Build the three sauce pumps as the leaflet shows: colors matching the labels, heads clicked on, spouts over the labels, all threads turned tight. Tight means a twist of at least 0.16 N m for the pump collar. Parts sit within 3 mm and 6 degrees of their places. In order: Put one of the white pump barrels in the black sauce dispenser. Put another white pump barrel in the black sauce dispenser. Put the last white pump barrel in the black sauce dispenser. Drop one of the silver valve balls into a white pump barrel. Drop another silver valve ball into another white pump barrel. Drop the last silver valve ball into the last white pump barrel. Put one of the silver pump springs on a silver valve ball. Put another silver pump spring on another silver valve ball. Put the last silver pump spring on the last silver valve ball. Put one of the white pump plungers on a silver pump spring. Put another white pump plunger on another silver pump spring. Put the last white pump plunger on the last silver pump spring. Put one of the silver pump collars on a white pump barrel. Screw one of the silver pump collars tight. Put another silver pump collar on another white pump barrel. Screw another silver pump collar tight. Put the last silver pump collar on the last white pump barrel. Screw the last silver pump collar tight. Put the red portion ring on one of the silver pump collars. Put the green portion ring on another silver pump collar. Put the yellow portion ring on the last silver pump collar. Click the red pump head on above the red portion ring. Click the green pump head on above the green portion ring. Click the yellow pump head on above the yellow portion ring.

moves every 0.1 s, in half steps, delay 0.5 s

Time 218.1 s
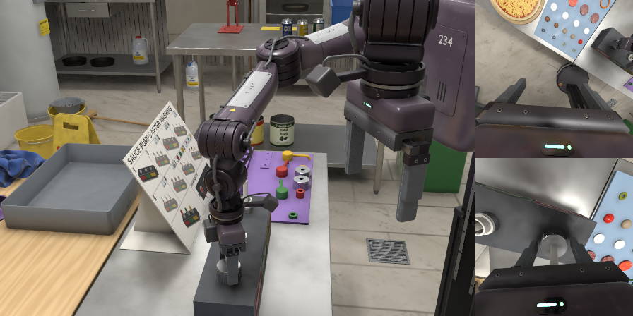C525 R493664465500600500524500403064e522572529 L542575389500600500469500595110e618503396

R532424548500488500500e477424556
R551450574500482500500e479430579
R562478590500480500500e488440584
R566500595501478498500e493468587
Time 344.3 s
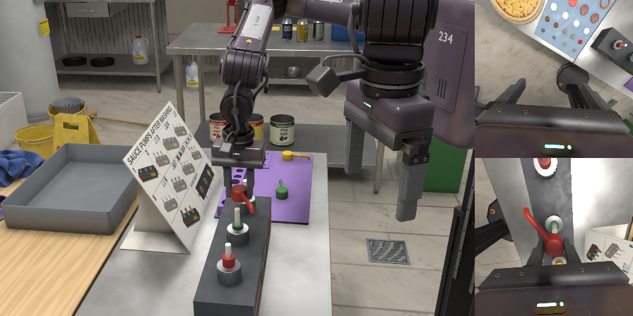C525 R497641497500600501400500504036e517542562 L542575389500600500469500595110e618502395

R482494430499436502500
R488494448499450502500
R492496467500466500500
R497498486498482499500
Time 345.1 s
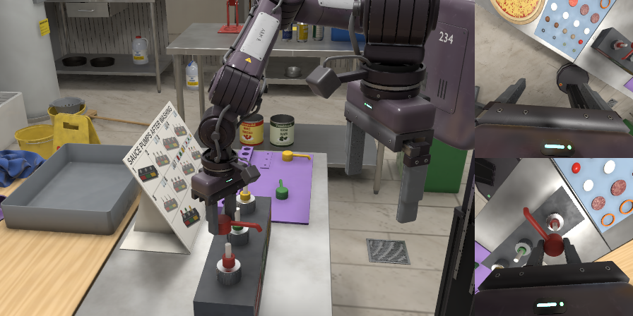C525 R489640467500600500438500422036e522540529 L542575389500600500469500595110e618502395

hold
R502498504
R502500508
hold
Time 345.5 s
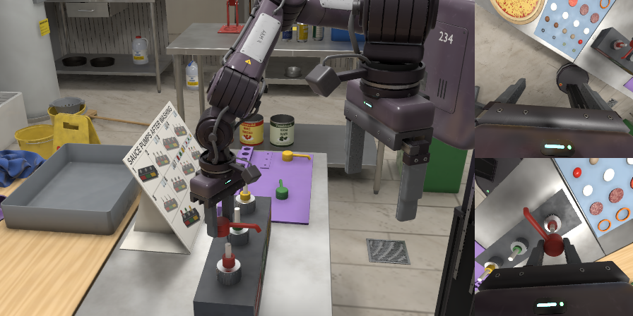C525 R489640467500600500438500421036e522540529 L542575390500600500469500595110e618502395

hold
hold
hold
R513504494
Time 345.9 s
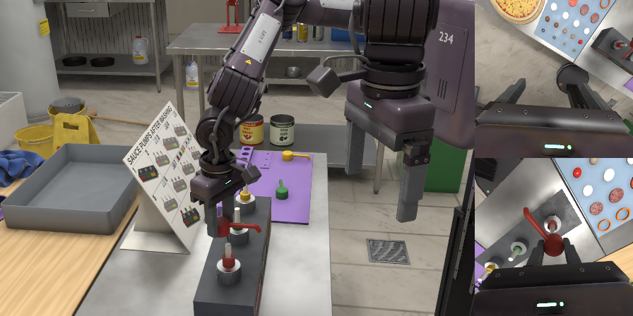C525 R489640467500600500438500421036e521540529 L542575389500600500469500595110e618502395

R522510488
R522510488
R517508492
R511510497
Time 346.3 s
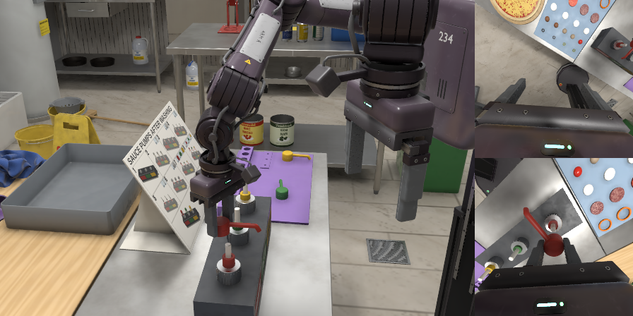C525 R489640467500600500438500421036e521540529 L542575389500600500469500595110e618502395

R503510502
R500510504
R502510504
R502514504
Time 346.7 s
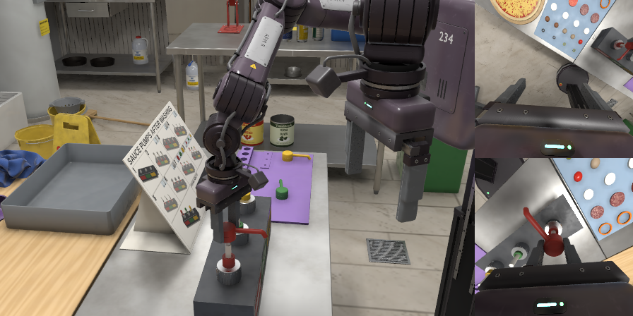C525 R493643464500600500438500421036e522542527 L542575389500600500469500595110e618502395

R502516504
R502522504
R502532504500500500500
R502540504
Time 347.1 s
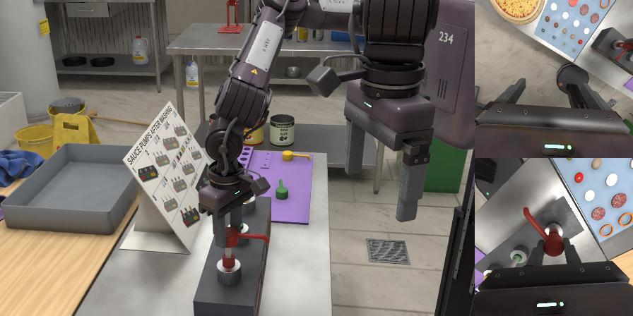C525 R493645464500600500438500421036e522543527 L542575389500600500469500595110e618502395

R501532503
R503530507
hold
hold
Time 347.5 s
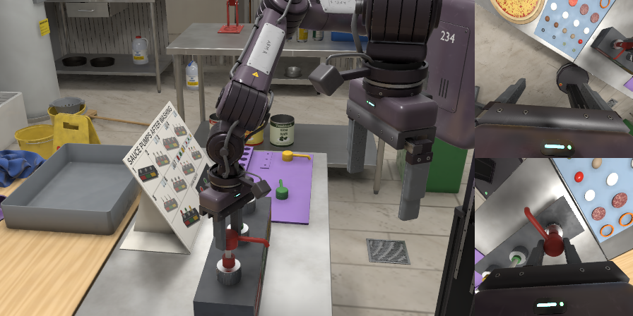C525 R493648464499600500438499421036e522545526 L543575390500600500469500595110e618502395

hold
R503534507
R503538507
hold
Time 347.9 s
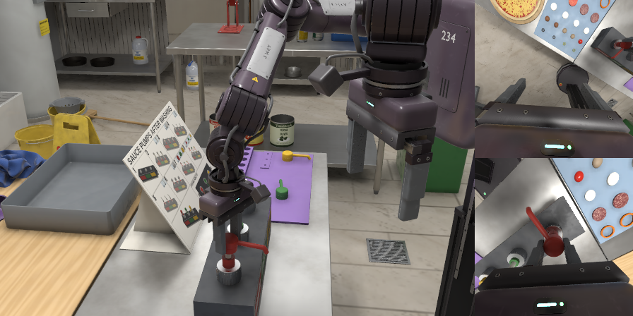C525 R493648464499600499438499422036e522546526 L543575390500600500469500595110e617502395

hold
hold
hold
R504512505
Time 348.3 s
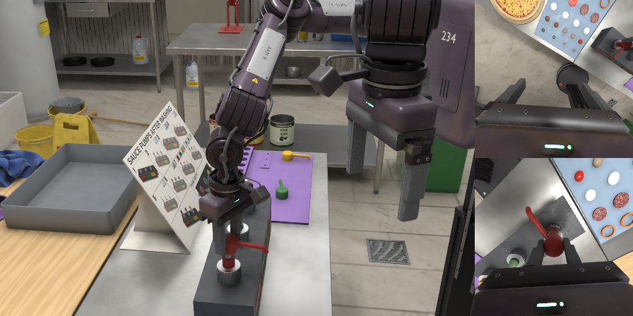C525 R493650464500600499438499422036e522547525 L543575390500600500469500595110e617502395

R504500505503500499517
R504498505
R504498505500500500500
hold
hold
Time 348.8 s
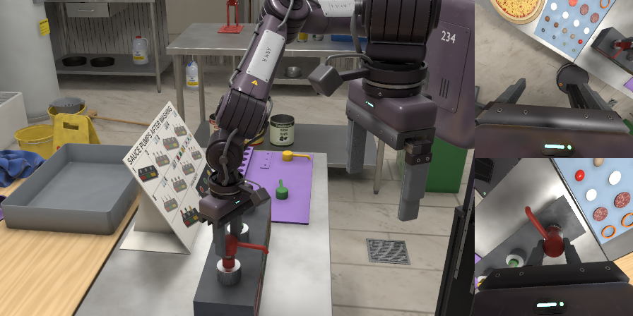C525 R493650464500600500438500421036e522547526 L543575389500600500469500595110e617502395

hold
R503496502
R502480501
R502458504
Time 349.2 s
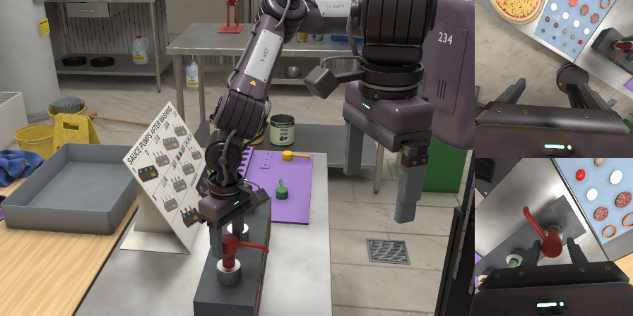C525 R493650464500600500438500421053e522546526 L542575389500600500469500595110e618502395

R507430511500502500500
R516414524500506500500
R533440553500518500500
R553480582500528500500
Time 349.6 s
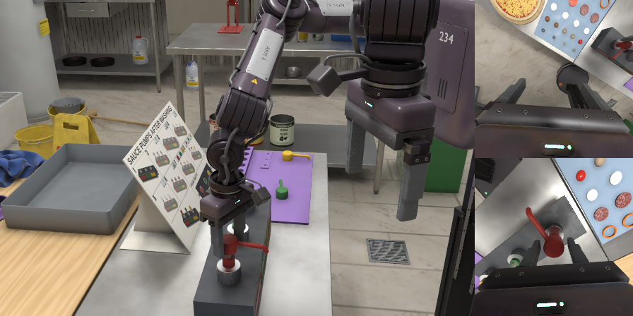C525 R493648464500600500438500421053e522545526 L542575389500600500469500595110e618502395

R560514594500530500500
R557530594500530500500
R556538591501530498500
R556538591501530498500
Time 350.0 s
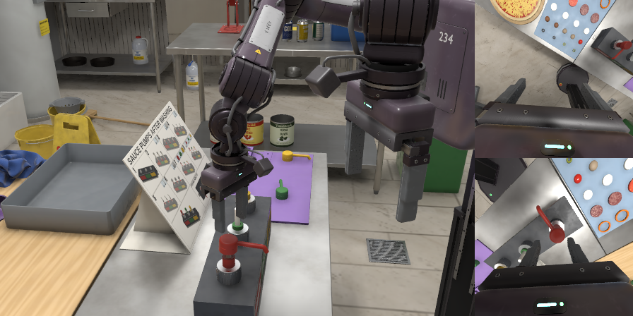C525 R498633472499600500431500428053e521535535 L543575389500600500469500595110e618502395

R556538591500530500500
R555540593500530500500
R552540594500530500500
R551538593500530500500
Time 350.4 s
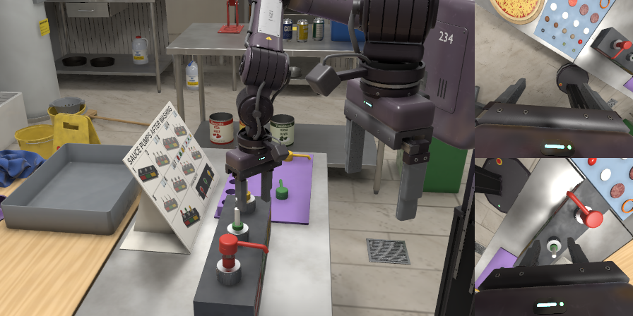C525 R510640492499600500416500445053e518537556 L542575390500600500469500595110e618502395

R550540594501530498500
R550540594501530498500e535546592
R547538595500530500500e548550598
R543538597500530500500e560548601
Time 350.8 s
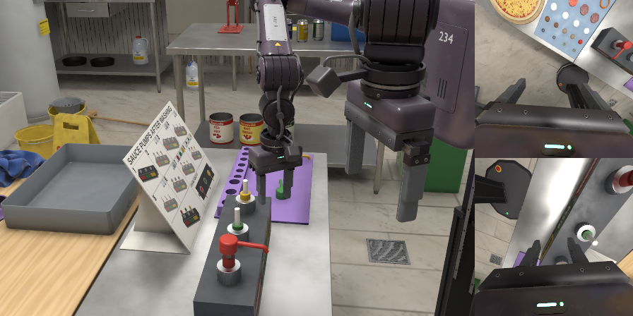C525 R521647509499600500407499464053e519542574 L543575389500600500469500595110e618502395

R541538596500530500500e577546600
R540540598500530500500e592536595
R537540600500530500500e606524587
R529538601500530500500e612512574
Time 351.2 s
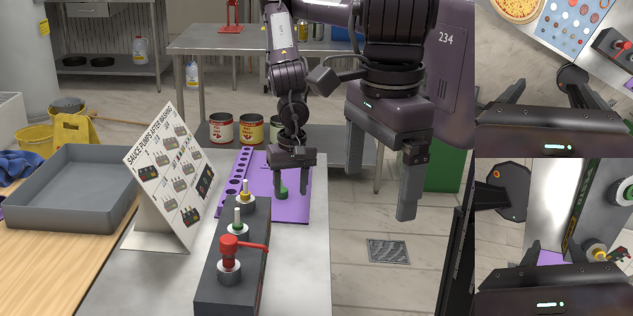C525 R532657533500600500401500489053e527551595 L542575390500600500469500595110e618502395

R521538603500530500500
R515538601500530500500
R502538603502530501500
R484538601500530500500
